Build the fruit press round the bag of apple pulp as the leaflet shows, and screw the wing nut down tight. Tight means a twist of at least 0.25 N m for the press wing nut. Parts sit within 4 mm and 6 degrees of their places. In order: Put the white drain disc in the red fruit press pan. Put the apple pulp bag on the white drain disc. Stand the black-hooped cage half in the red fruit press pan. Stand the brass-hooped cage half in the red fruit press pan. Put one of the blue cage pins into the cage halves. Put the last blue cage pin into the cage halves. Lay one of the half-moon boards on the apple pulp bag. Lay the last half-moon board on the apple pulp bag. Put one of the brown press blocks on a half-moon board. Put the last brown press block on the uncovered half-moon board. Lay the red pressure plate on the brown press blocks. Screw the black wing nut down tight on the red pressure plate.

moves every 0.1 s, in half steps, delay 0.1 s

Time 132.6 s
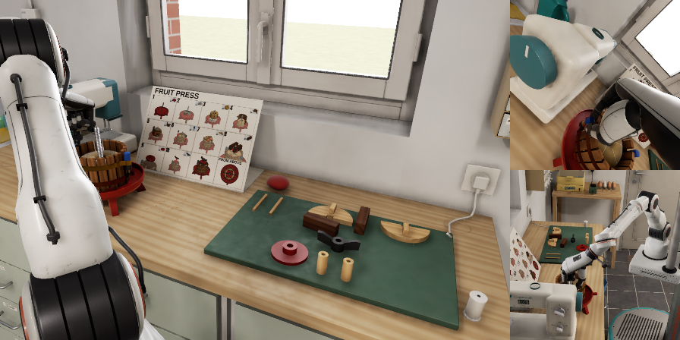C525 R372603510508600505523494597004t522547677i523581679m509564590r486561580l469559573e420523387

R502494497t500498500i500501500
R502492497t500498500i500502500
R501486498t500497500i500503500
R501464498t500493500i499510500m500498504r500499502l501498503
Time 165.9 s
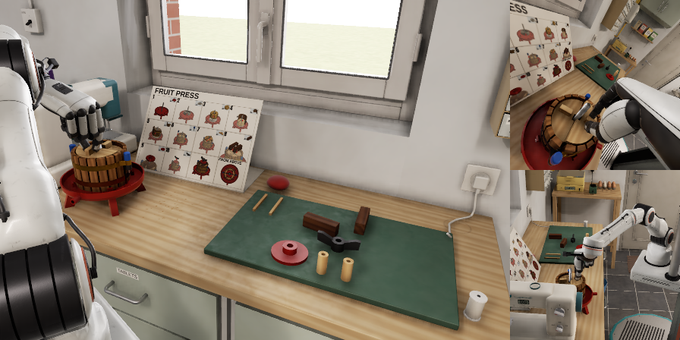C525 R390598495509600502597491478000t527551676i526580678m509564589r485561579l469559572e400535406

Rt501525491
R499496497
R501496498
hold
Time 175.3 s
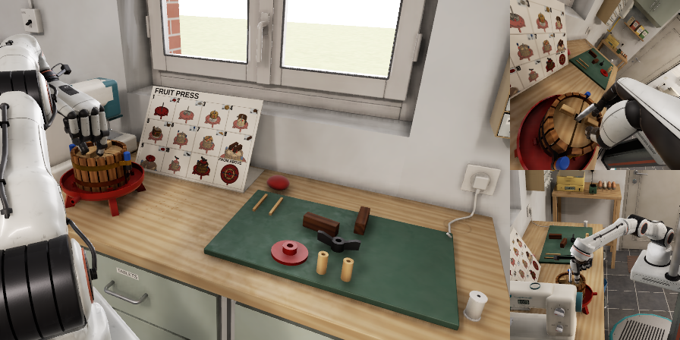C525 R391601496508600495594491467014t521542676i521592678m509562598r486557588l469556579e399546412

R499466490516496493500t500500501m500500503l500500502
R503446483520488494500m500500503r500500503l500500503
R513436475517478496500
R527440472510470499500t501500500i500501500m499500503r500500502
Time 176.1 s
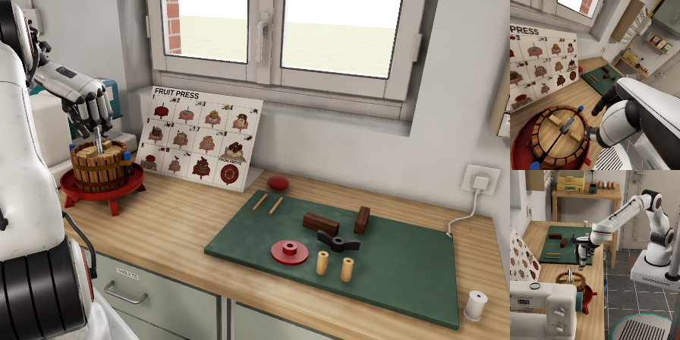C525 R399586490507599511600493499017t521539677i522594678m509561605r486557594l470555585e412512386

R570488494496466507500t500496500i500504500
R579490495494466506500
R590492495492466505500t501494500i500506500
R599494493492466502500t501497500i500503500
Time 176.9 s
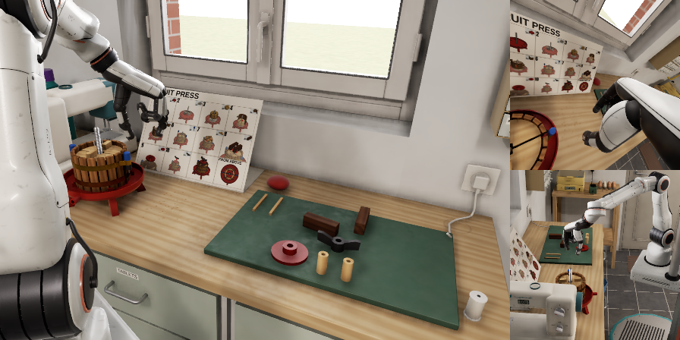C525 R437584486499600500589501546033t521529677i522604678m509562605r486557594l470555585e431501366

R610508486493484493500t500493500i499506500
R612510488493486493500t500497500i499502500
R610510486493488493500t500493500i500507500
R612512488494488491500t500498500i500502500
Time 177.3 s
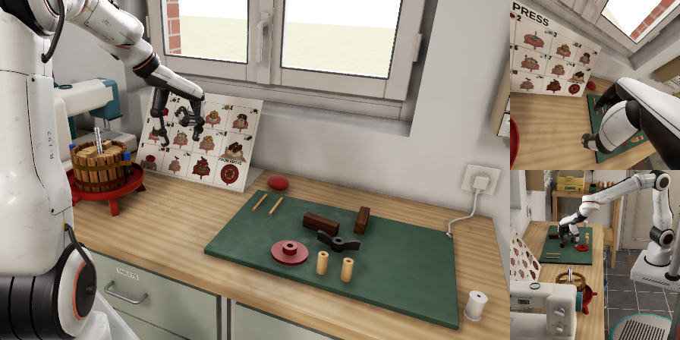C525 R461587484503600494582501557042t521523677i521610678m508562605r486557594l470555585e436500363

R610514486494488491500t500493500i500507500
R608514485494488491500t500498500i500502500
R610516486494490491500t500493500i500507500
R610518486494490491500t500497500i500502500
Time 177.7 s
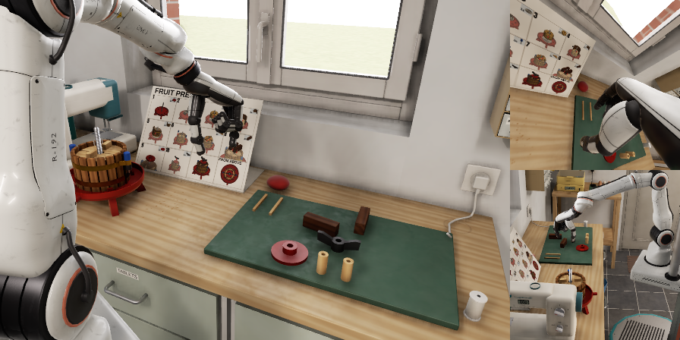C525 R485590481508599489576501565050t521517677i521616678m508562605r486557594l470555585e440500365

R611518485493490489500t500493500i500507500
R609518484495490490500t500496500i500503500
R607518484494488491500t500492500i500508500
R608518485494488491500t500495500i500504500
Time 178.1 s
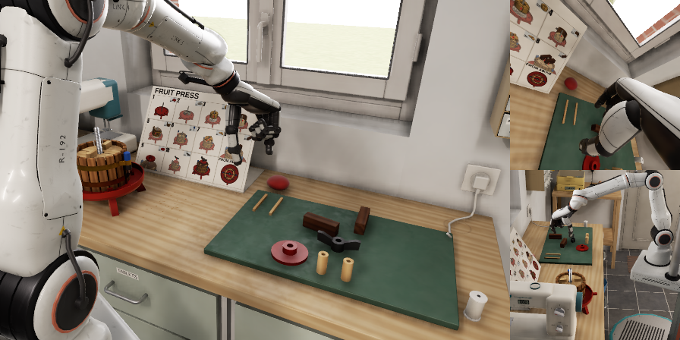C525 R509595478514598484571501571060t521510677i521622678m508562605r486557594l470555585e446502369

R608520485496488491500t500493500i500507500
R608524483496486491500
R609524481496484491500
R608526483496484491500
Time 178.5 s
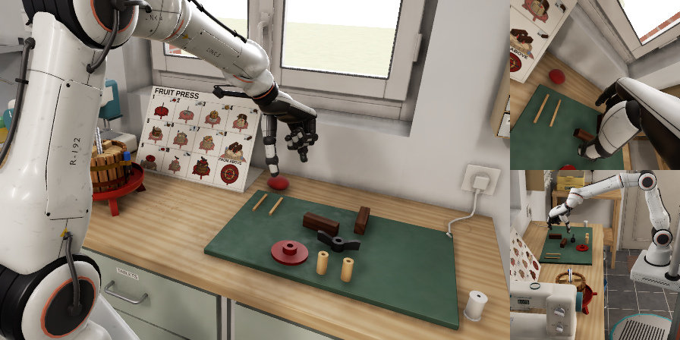C525 R532600475521596482563501578072t521503677i521630679m508562605r486557594l470555585e454505373

R608530483498484492500
R604536481498482492500
R601540478499482490500
R600542480501482491500
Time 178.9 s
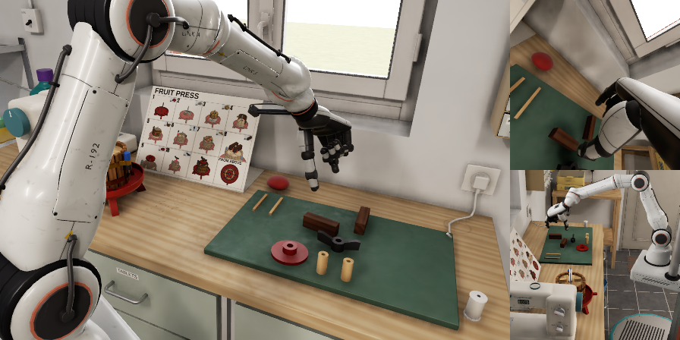C525 R555607472528594482552501585073t521502677i521630679m508562605r486557594l470555585e464510377

R593544483501482494500
R582540483501484494500
R558530487501488494500
R537516490501492494500
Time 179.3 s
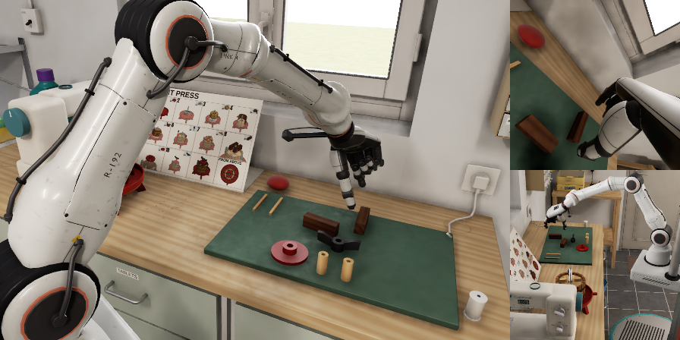C525 R573616469533593486541499591073t521502677i521630679m508562605r486557594l470555585e475516379

R518506495
hold
hold
hold
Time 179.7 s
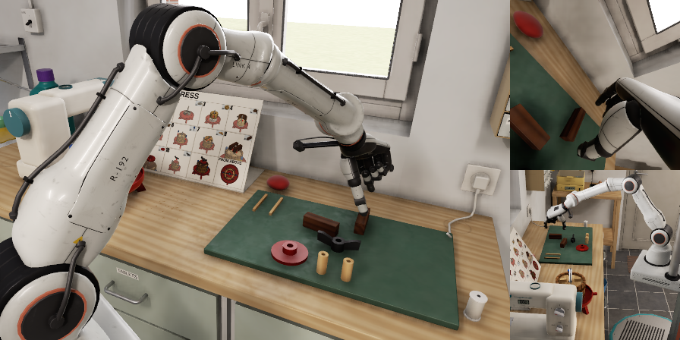C525 R577617468535593487539498592073t521502677i521630679m508562605r486557594l470555585e476517379

hold
R498498499
R497498501
R496498500
hold
R498498499
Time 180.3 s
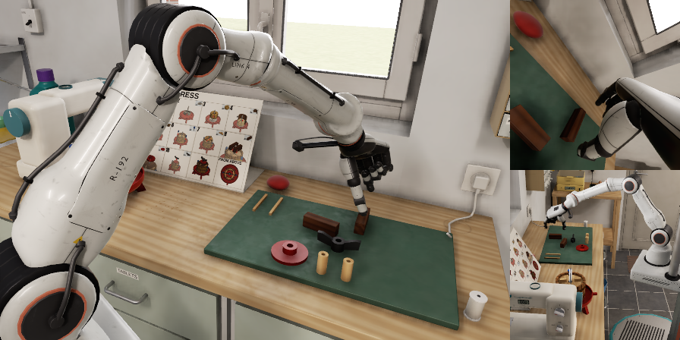C525 R577617468535593487539498592073t521502677i521630679m508562605r486557594l470555585e476516379

hold
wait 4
R499520497
R500540496
R500546496
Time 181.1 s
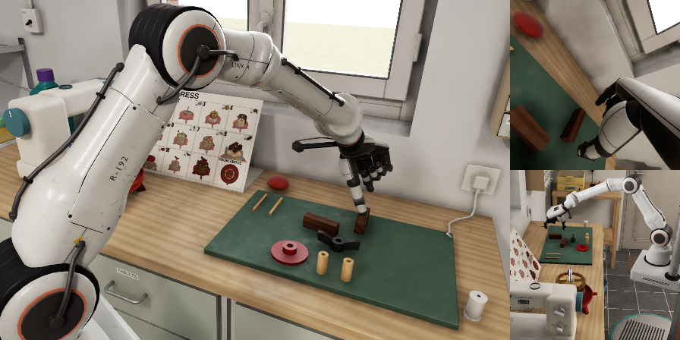C525 R576621468535593487539498592073t521502677i521630679m508562605r486557594l470555585e477518380

R499538497502500501500
R499530497
R499526497t500501500
R498518496t500503500i500498500
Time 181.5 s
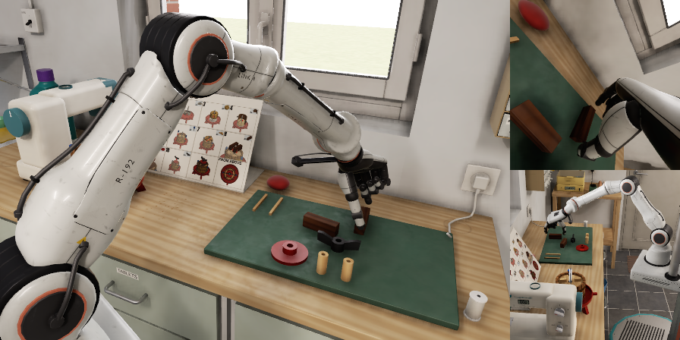C525 R577629468535593487539498592073t521502677i521630679m508562605r486557594l470555585e479520382

R499508497
R498498499t500503500i500498500
R498496499t500503500i500498500
Rt500503500i500497500
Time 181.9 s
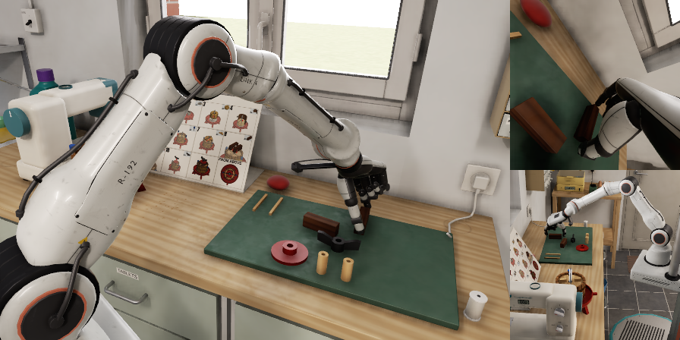C525 R577631468535593488539498592068t521506677i521628679m508562605r486557594l470555585e479520382

R499500497t500503500
R499498497t500503500i500498500
Rt500503500i500497500
Rt500503500
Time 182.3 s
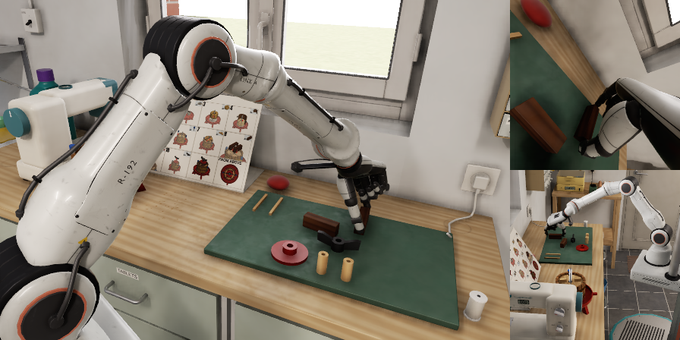C525 R577631468535593488539498592063t522509677i521625679m508562605r486557594l470555585e479520382

Rt500503500i500497500
Rt500503500i500497500
Rt500499500
Rt500504500i500497500r500500499l500500499
Rt500513500i501489500m500500496r500500496l500501497
Rt501522499i502480499l501501496
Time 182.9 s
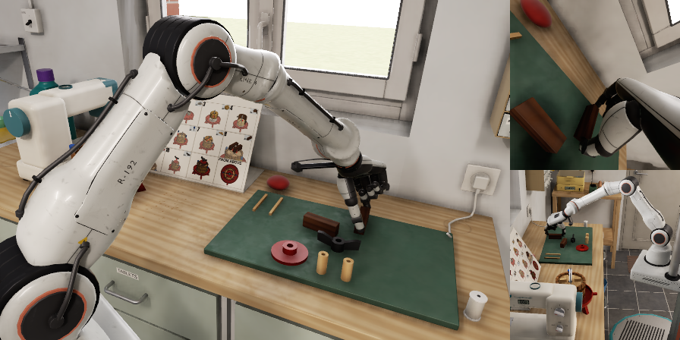C525 R577631468535593488539498592058t521512677i521621678m508562604r486557592l469556583e479520382

Rt501522498i501479498m501500495r500500496l501501496
Rt501523498i501477498m501500495r500500496l501501496
Rr500501496
Rm500500496r500501496l501501497
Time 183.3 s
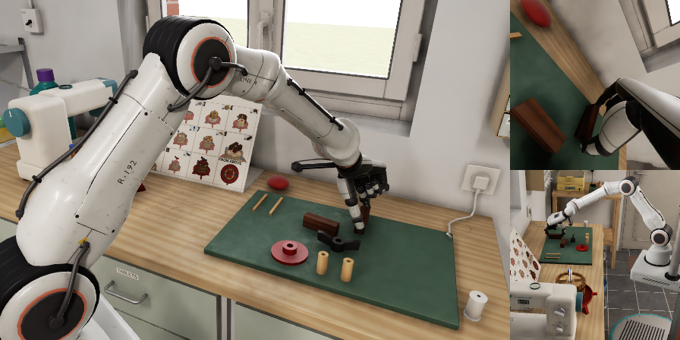C525 R577631468535593488539498592057t522513677i521621678m509562597r486557587l470557578e479520382

R498492499m500500496r500501496l500501497
R498468499m500500496r500501496l500501497
R492442502m500500496r500501496l500501497
R462432512
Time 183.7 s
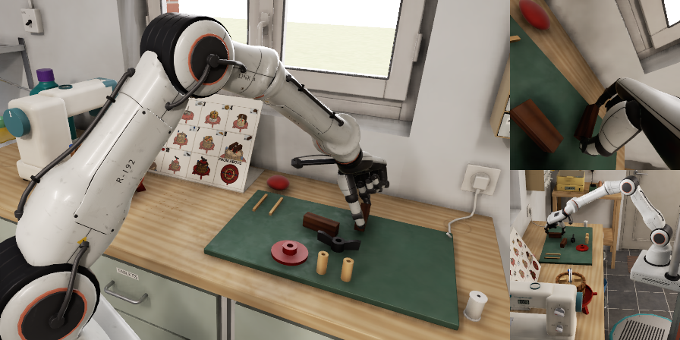C525 R576624468535593488539497592057t522513677i521621678m509562592r486558582l470559574e477518381

R430442522500498500500m500501497r499502498l500501498
R408458530
R400472532497498501500m500502498r499502499
R394480533497498501500
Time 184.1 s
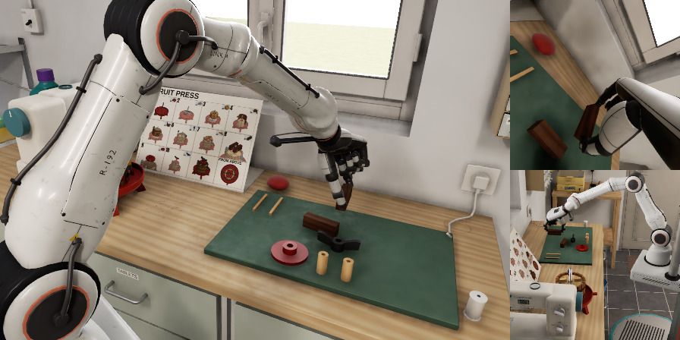C525 R558615474536593488538497593057t522513677i521621678m509563589r485560580l469560572e466511378

R394482533499498502500
R396482534499496502500
R397480532
R394480533499498502500
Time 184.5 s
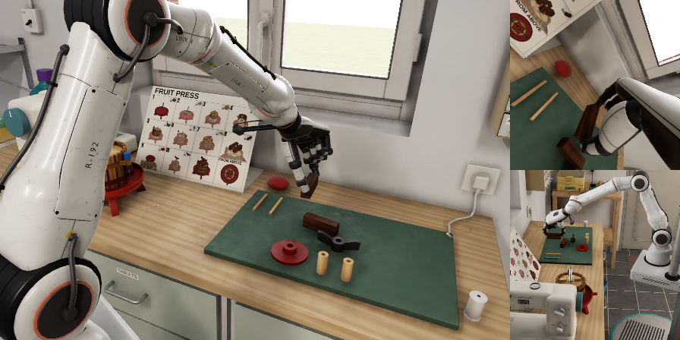C525 R536611482536593489536498593058t522513677i521621678m509564589r485561580l469560572e456507377

R394480533
R397482532499496502500
R397482532
R397482532
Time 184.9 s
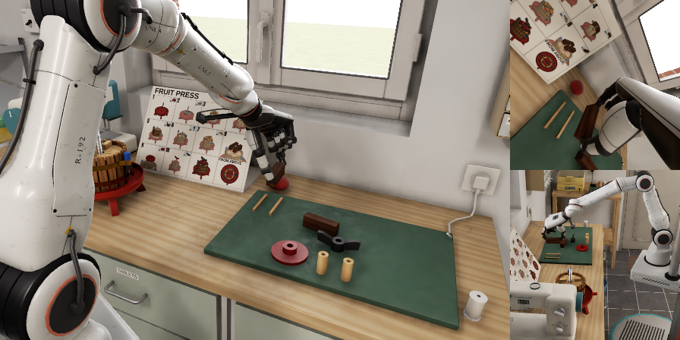C525 R513607490536593489534498594058t522513677i521621678m509564589r485561580l469560572e448505376

R397480532502496501500
R397478532
R396480529499496502500
R398480530
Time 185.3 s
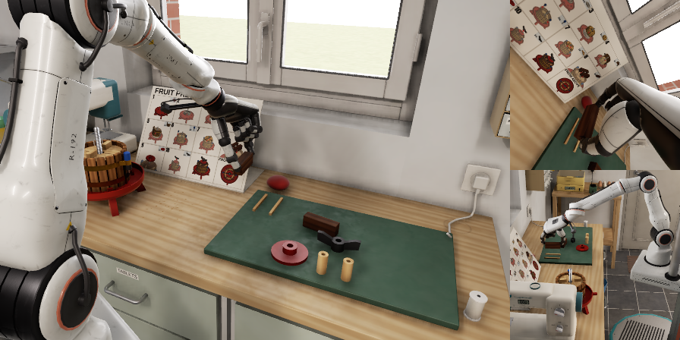C525 R490603498537593490532497595058t522513677i521621678m509564589r485561580l469560572e442504376

R400480532499498502500
R398480530
R397480532502496501500
R397480532
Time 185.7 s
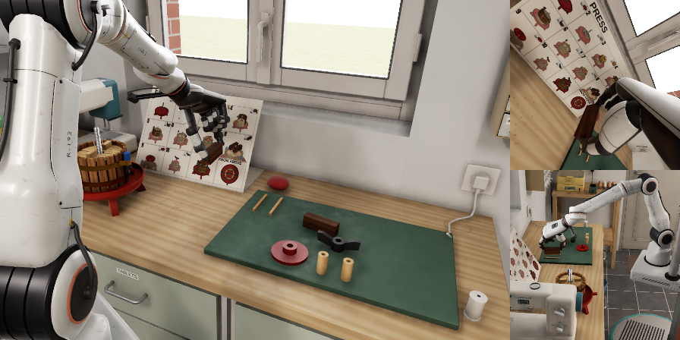C525 R467599506537593491530497595058t522513677i521621678m509564589r485561580l469560572e436506380

R398480530499496502500
R400480532
R400480532
R400480532500496500500
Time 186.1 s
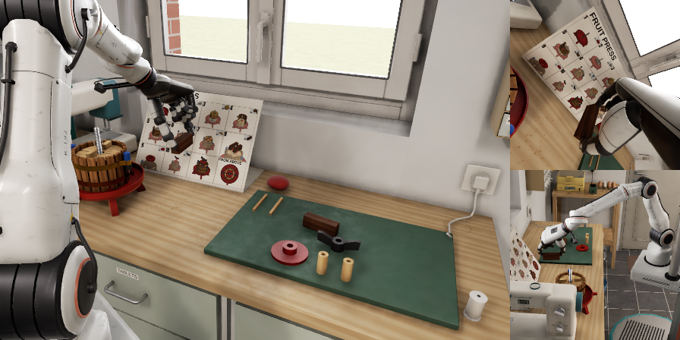C525 R445595513537593491529498596058t522513677i521621678m509564589r485561580l469560572e429509386

R397480532
R398480530
R398480530502496501500
R397480532
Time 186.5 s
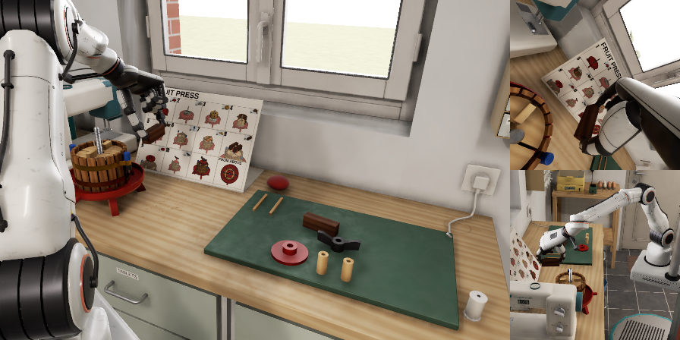C525 R422591521537592492526497596058t522513677i521621678m509564589r485561580l469560572e421515393

R398480530
R397482525500496500500
R397484513
R401492485502496501500
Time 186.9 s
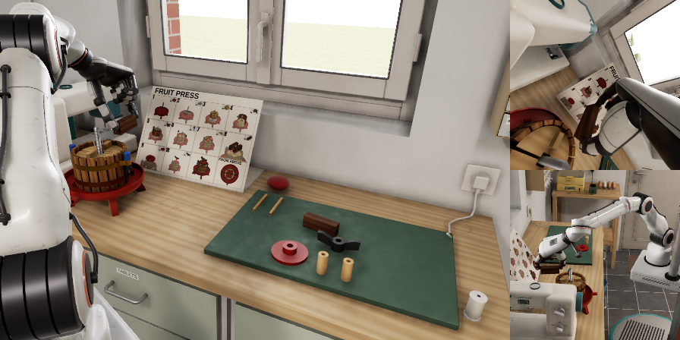C525 R399587527538592493525497597058t522513677i521621678m509564589r485561580l469560572e411525402

R411500454
R434508425
R455514413
R476514421
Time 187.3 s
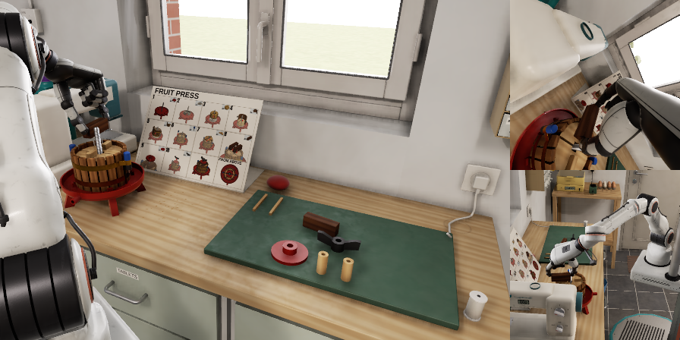C525 R384589513538593495523496597058t522513677i521621678m509564589r485561580l469560572e407519393

R487512442
R496506469
hold
hold
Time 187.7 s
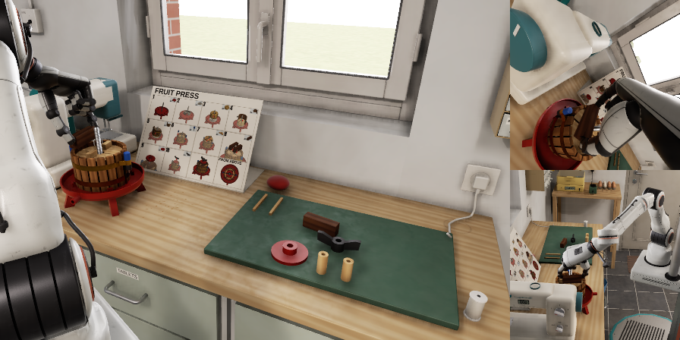C525 R381591505537593495523496597058t522513677i521621678m509564589r485561580l469560572e407515387

R503498499497500501500
hold
hold
hold
hold
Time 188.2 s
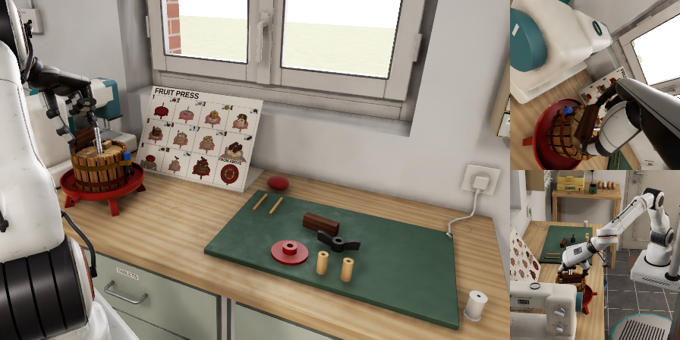C525 R382591505537593494523497597058t522513677i521621678m509564589r485561580l469560572e407515388

R504498498
hold
hold
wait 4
R517504496
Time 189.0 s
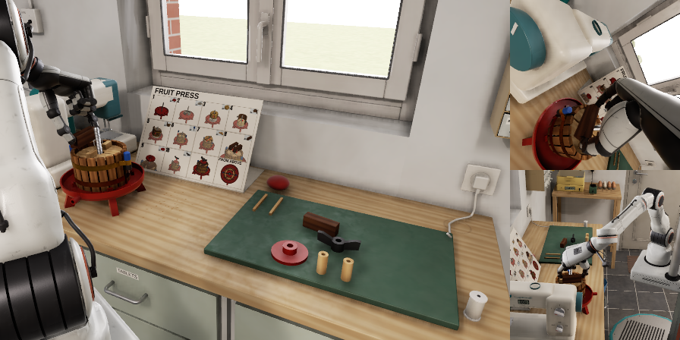C525 R382591505537593494523497597058t522513677i521621678m509564589r485561580l469560572e408515388

R531512496503502499500
R527518495
R514518497
R506520499
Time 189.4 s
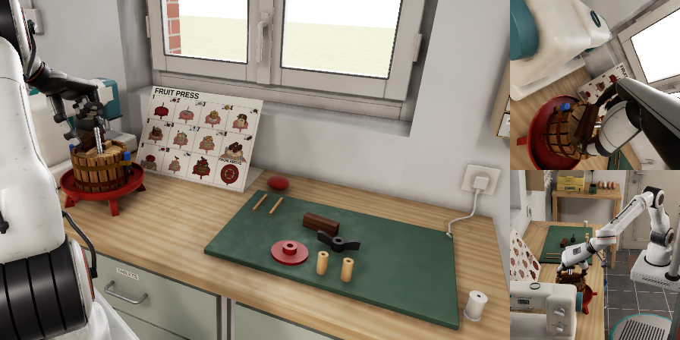C525 R387595505537593494524496597058t522513677i521621678m509564589r485561580l469560572e409514387

R504518498
R502510497
hold
R501498498
